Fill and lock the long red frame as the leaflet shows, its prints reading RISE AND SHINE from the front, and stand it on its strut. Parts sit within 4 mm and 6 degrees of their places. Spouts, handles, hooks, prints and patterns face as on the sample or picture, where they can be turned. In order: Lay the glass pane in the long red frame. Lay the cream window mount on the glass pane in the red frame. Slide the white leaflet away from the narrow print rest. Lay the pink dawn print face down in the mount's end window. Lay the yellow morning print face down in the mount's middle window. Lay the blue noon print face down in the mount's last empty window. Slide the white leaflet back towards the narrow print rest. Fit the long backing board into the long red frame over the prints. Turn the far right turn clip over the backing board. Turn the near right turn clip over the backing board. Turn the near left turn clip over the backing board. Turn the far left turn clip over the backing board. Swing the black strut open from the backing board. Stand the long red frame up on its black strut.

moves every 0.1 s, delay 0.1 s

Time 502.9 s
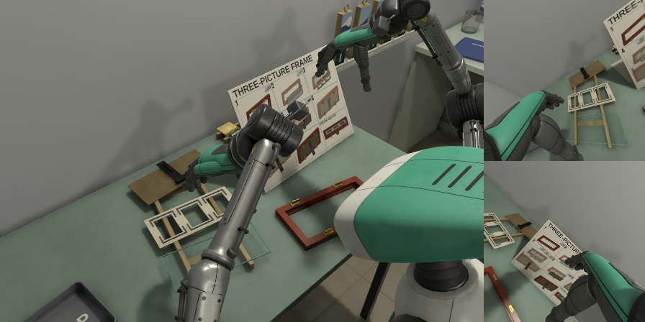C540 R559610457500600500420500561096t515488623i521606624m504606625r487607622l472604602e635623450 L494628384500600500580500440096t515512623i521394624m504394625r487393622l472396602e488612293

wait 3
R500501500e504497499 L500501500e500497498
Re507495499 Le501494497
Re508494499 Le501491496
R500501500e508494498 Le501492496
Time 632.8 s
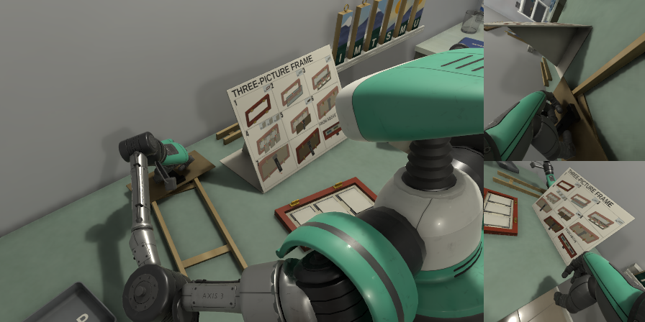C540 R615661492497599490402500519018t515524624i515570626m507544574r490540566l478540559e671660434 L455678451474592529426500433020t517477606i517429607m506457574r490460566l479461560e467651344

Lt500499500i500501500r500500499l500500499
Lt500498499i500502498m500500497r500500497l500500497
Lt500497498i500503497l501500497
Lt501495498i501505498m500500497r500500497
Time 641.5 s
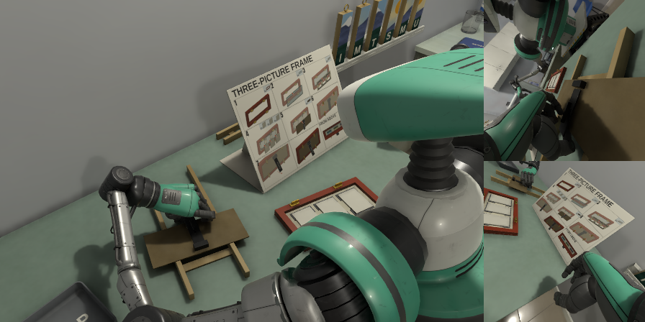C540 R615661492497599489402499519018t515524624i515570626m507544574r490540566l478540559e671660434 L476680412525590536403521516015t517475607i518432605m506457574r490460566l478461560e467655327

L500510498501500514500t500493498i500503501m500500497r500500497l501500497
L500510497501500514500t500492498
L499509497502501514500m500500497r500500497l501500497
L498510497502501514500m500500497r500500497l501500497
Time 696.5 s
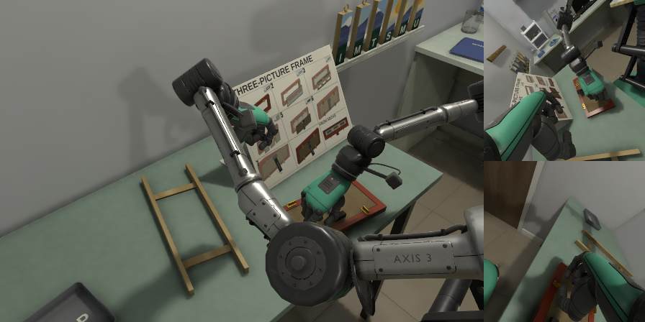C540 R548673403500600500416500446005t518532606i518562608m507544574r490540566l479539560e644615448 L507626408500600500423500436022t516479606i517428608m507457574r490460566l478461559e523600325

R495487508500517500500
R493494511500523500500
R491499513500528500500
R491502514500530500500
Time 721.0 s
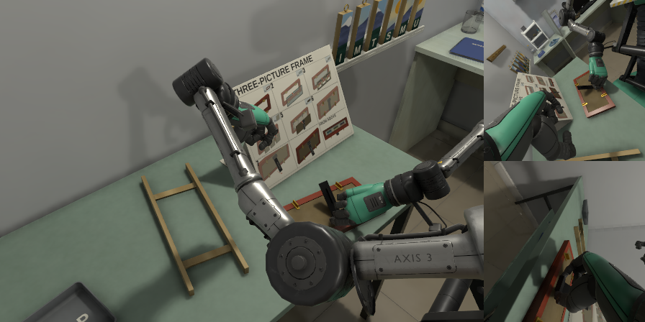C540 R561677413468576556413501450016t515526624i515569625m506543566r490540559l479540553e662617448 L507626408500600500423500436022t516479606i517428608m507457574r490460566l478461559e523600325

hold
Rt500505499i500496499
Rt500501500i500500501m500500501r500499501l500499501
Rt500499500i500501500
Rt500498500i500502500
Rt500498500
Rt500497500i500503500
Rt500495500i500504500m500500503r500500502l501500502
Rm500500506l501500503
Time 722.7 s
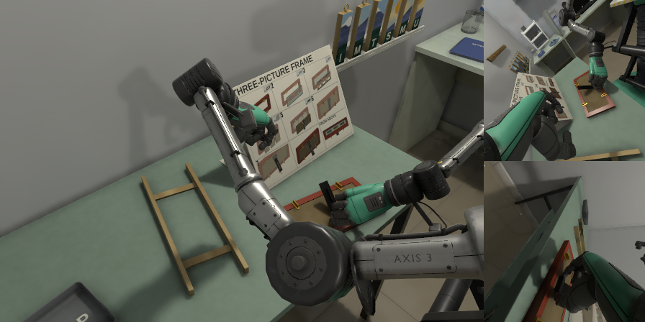C540 R561677413468576556413501450016t514525625i515569627m506543574r491540566l479539559e662617448 L507626408500600500423500436022t516479606i517428608m507457574r490460566l478461559e523600325

Rt501506498i501492497m500501499r499500499l500500499
Rt502513496i503486495m500500497r500500497l500500497
Rt502517495i503483495r500500497l501500497
Rm500500497r500500497
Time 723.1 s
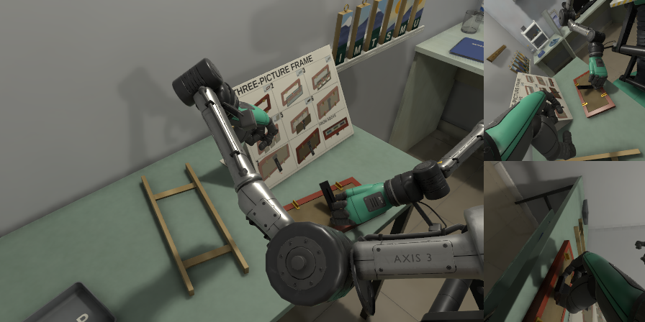C540 R561677413468576556413501450016t515525624i516567625m506543571r490540564l479539557e662617448 L507626408500600500423500436022t516479606i517428608m507457574r490460566l478461559e523600325

Rt502517496m500500497r500500497l501501498
Rt501517496m500500497r500500497l500500498
Rm500500497r500500497l500500498
Rm500500497r500500497l500500498
hold
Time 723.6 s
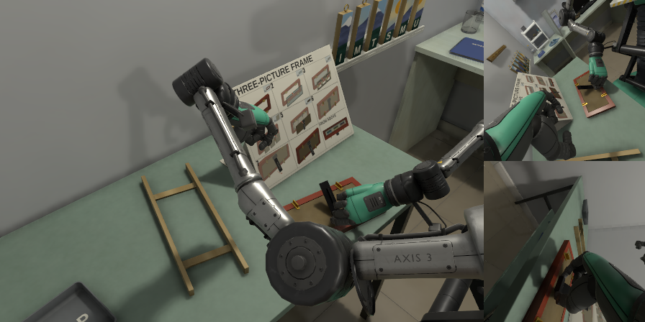C540 R561677413468576556413501450015t515525624i516567625m506543567r490540559l479540554e662617448 L507626408500600500423500436022t516479606i517428608m507457574r490460566l478461559e523600325

R500498500498499499500m500500497r500501498l500501498
R499495501496499497500
R497490504493500496500
R496485506489500494500m500501499r499501499l500501499
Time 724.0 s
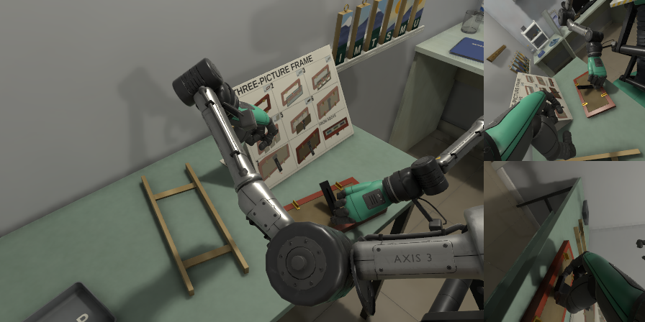C540 R561675414471581551413501450015t515525624i516568625m506543564r491541558l479541552e661615450 L507626408500600500423500436022t516479606i517428608m507457574r490460566l478461559e523600325

R495481508487500493500
R494479510487500492500
R493479511488500493500m500501499r500501499
R492480512491500495500
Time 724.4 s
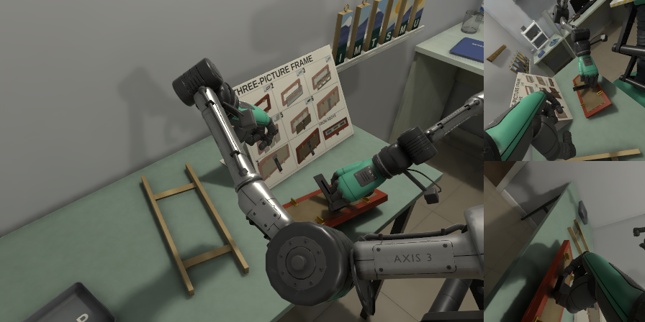C540 R559667417480592535413501450016t515525624i516568625m506545563r490542557l478541551e659607456 L507626408500600500423500436022t516479606i517428608m507457574r490460566l478461559e523600325

R492481513494500497500
R493482513497500498500
R494485511e496488506
R495490508e497491505
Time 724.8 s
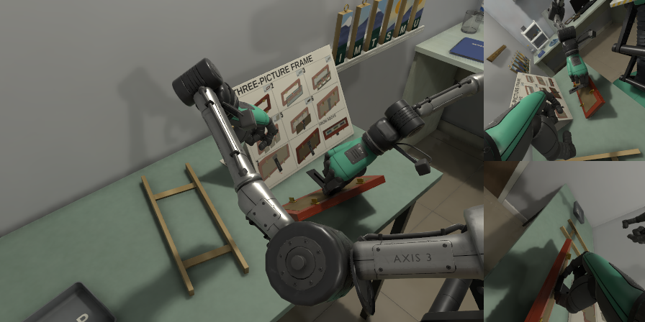C540 R556661423484594530413501450016t515525624i516568625m506545562r490542556l478542551e657601460 L507626408500600500423500436022t516479606i517428608m507457574r490460566l478461559e523600325

R497493505500500500500
hold
hold
hold
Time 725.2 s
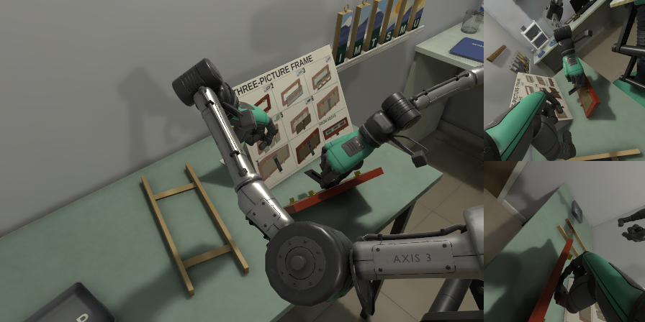C540 R555659424484594529413501450016t515525624i516568625m506545562r490542556l478542551e657600460 L507626408500600500423500436022t516479606i517428608m507457574r490460566l478461559e523600325

Rt502525492i503475492m500500501
R501498500499500500500t503531489i504470488r500501500
R502497500495500498500t503532488i504469487
R503496501491501495500t503533488i504469487
R503494501488501492500
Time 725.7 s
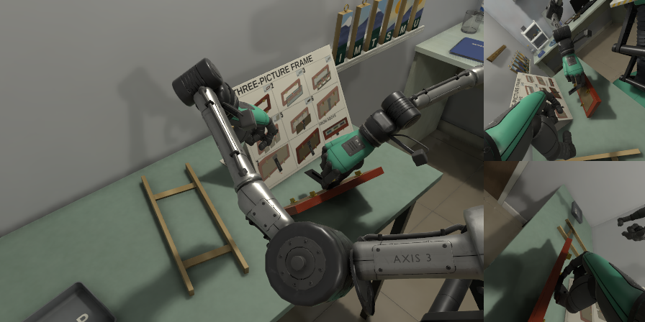C540 R555659424486596524413500450015t515526624i519567626m506545563r490543556l478542551e657598461 L507626408500600500423500436022t516479606i517428608m507457574r490460566l478461559e523600325

R503493501485500491500
R504493501484500491500
R504493503484501490500
R503495503483501490500
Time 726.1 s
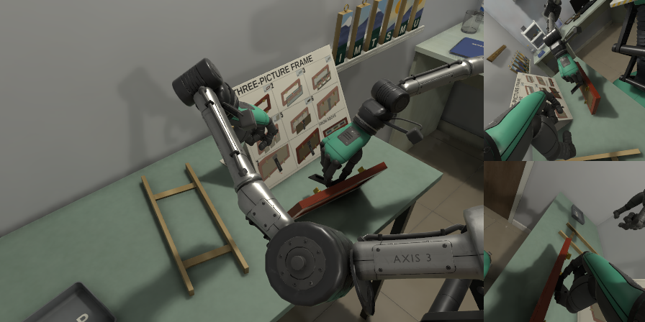C540 R558657424499600503413501451015t515526624i516567625m506545563r490543556l478542551e656596462 L507626408500600500423500436022t516479606i517428608m507457574r490460566l478461559e523600325

R502496502483500491500
R501498503483500491500
R501499504483500491500
R501500503484500491500t506533487m500500499r500500499
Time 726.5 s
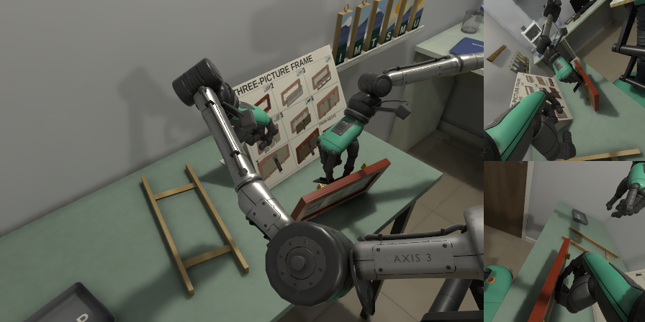C540 R559656425513596477413500451015t514526624i516567625m506545563r490543556l478542551e653598461 L507626408500600500423500436022t516479606i517428608m507457574r490460566l478461559e523600325

R501501504484501491500
R501501504486501492500
R501502503490500494500
R499502503495500497500
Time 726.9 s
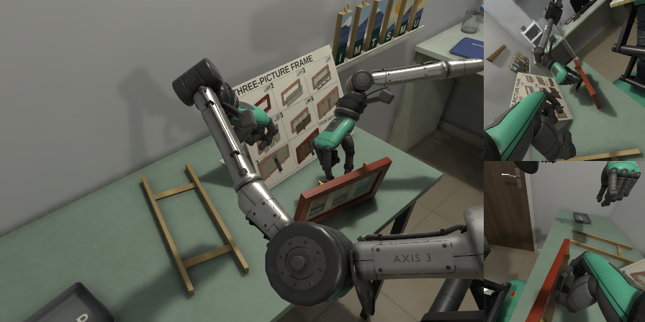C540 R560657425524587457412500452015t515526624i516567625m506545562r490543556l478541551e649601459 L507626408500600500423500436022t516479606i517428608m507457574r490460566l478461559e523600325

R499503502498500499500
hold
hold
hold
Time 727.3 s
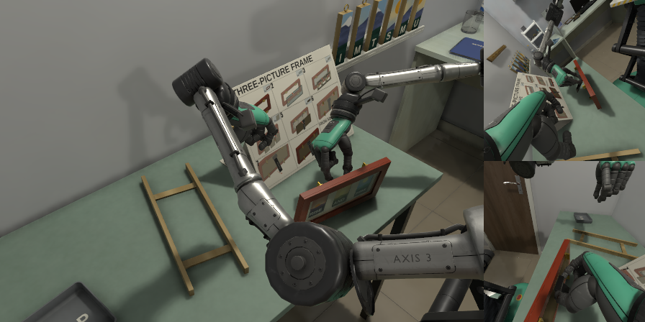C540 R559658426525585454412500452015t515526624i516567625m506545562r490543556l478541551e648602458 L507626408500600500423500436022t516479606i517428608m507457574r490460566l478461559e523600325

Rt505531488
R500501500i504470488
R500502500500500499500
R500503500
R499503502499500499500t505530489
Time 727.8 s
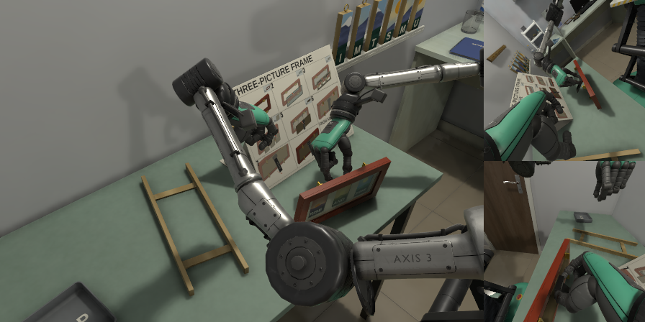C540 R559659426526585454412501452015t515526624i516567625m506545562r490543556l478541551e648602458 L507626408500600500423500436022t516479606i517428608m507457574r490460566l478461559e523600325

R498503504497500498500
R497503507495500497500
R495503509494500496500
R494502510493500496500
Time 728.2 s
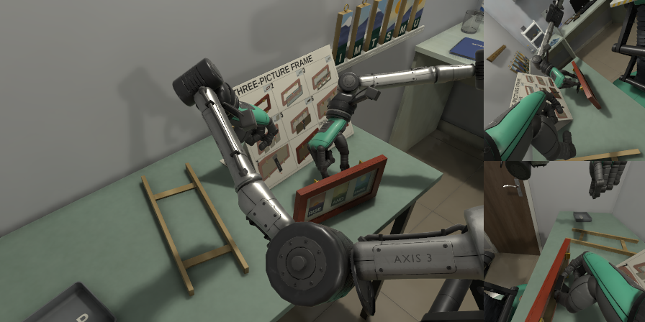C540 R558659429529581449412501452015t516526624i516567625m506545562r490543556l478541551e643603457 L507626408500600500423500436022t516479606i517428608m507457574r490460566l478461559e523600325

R494502511493500496500
R494502511493500496500
R494502511493500496500i503471489
R494503511493500496500
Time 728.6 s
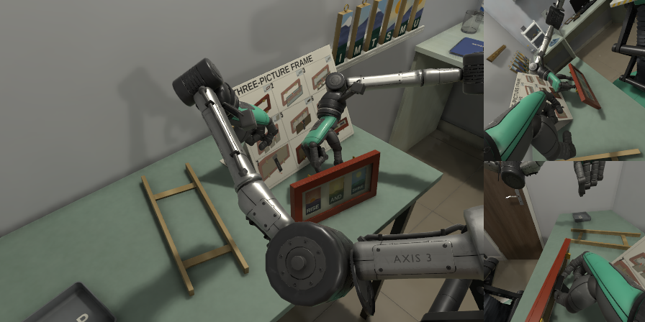C540 R555660434534572440412501452015t516526624i516567625m506545562r490543556l478541551e635604453 L507626408500600500423500436022t516479606i517428608m507457574r490460566l478461559e523600325

R494502510494500497500
R495501509496500498500
R497500506497500498500
R498500504498500498500
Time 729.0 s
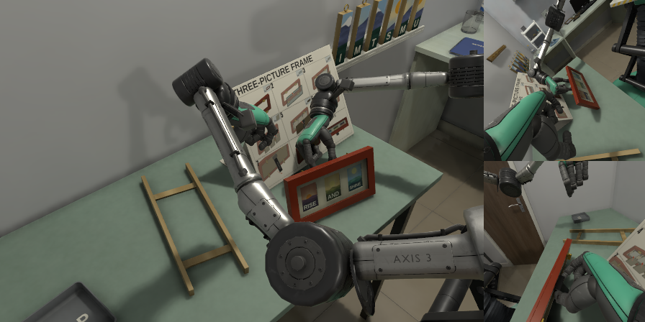C540 R553661437537566435412501452015t515526624i515567626m506545562r490543556l478541551e626604449 L507626408500600500423500436022t516479606i517428608m507457574r490460566l478461559e523600325

hold
hold
hold
R500500501
R499501502t503523493i503477493
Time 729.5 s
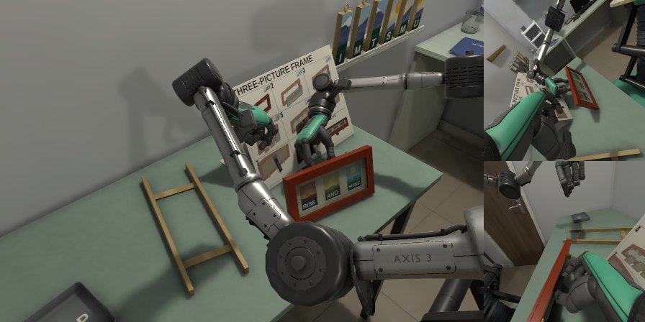C540 R553661438537565434412501452015t515526624i515567626m506545562r490543556l478541551e625604448 L507626408500600500423500436022t516479606i517428608m507457574r490460566l478461559e523600325

Rt501508498i501492498
Rt500499500i500501500
Rt500499500
Rt500499500i500501500
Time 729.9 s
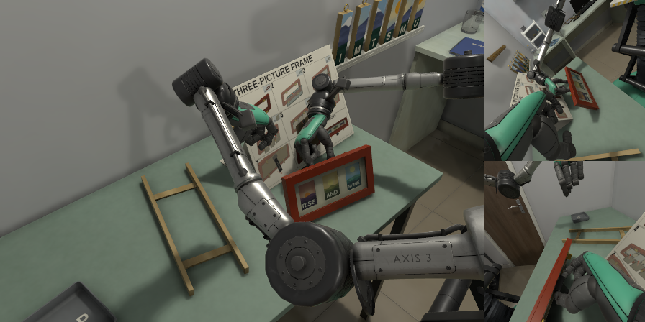C540 R553661438537565434412501452019t515524624i515570626m506545562r490543556l478541551e624603448 L507626408500600500423500436022t516479606i517428608m507457574r490460566l478461559e523600325

Rt501498500i501502500
Rt501494500i501505500m500499502r500499501l500499501
Rt500491500i500509500m500499506r500499502l501498503
Rt500494500i500506500r500498506l501498505
Rm500500506r500499504
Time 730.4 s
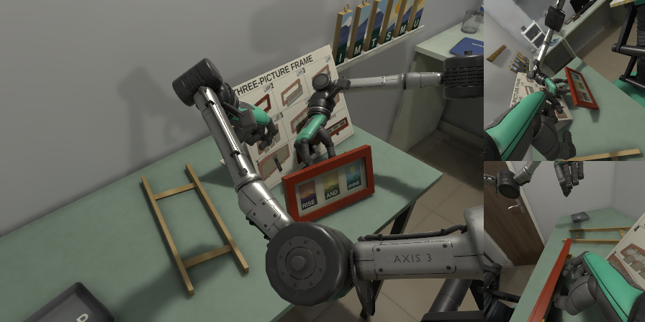C540 R553661438537566434412501452028t515517624i515577626m506544566r490542558l479540553e624603448 L507626408500600500423500436022t516479606i517428608m507457574r490460566l478461559e523600325

R500499500m500500506
R499497502501500501500i499499500r500498503l500500502
R498494504502500502500t500501500m500500503r500498503
R496489507504500502500m500500502r500499503l500500502
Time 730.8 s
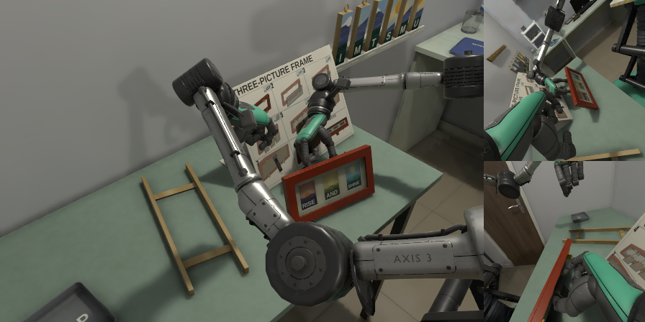C540 R552661439537567435412501452030t515516624i515577626m506544573r490540563l479539557e624603448 L507626408500600500423500436022t516479606i517428608m507457574r490460566l478461559e523600325

R496485509506500503500l500500502
R497478507507500504500r500501502
R497471505508500505500
R499463503510500506500
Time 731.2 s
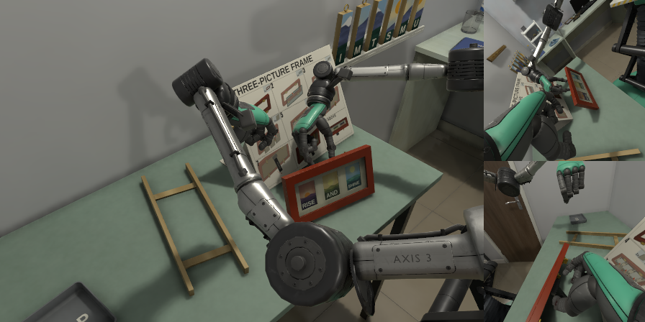C540 R551653442533574442413501452029t515517624i515577626m506544574r490540565l478539559e630599454 L507626408500600500423500436022t516479606i517428608m507457574r490460566l478461559e523600325

R501460500511500506500e524482519
R501460498511500506500e521480516
R501462498510500506500e517482512
R501470499507500504500
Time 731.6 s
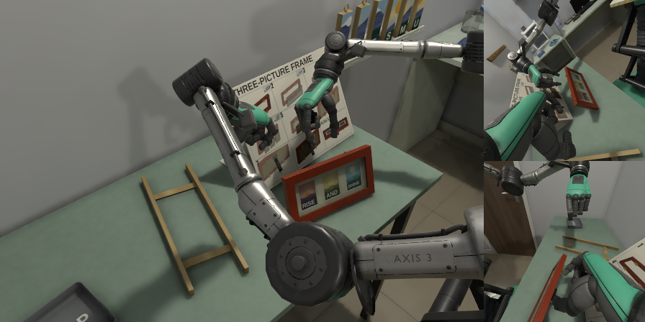C540 R550637443526586455412501452029t515517624i515577626m506544574r490540566l478539559e639591460 L507626408500600500423500436022t516479606i517428608m507457574r490460566l478461559e523600325

R500481500505500503500
R500491500
hold
R500499500
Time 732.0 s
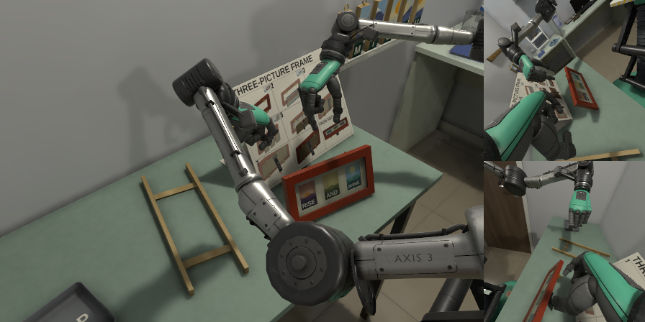C540 R550630443522589461412501452029t515517624i515577626m506544574r490540566l478539559e641589462 L507626408500600500423500436022t516479606i517428608m507457574r490460566l478461559e523600325

hold
hold
hold
hold
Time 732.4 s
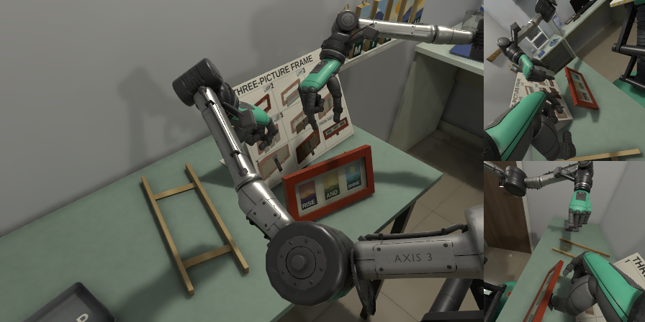C540 R550630443522589461412501452029t515517624i515577626m506544574r490540566l478539559e641589462 L507626408500600500423500436022t516479606i517428608m507457574r490460566l478461559e523600325

hold
hold
hold
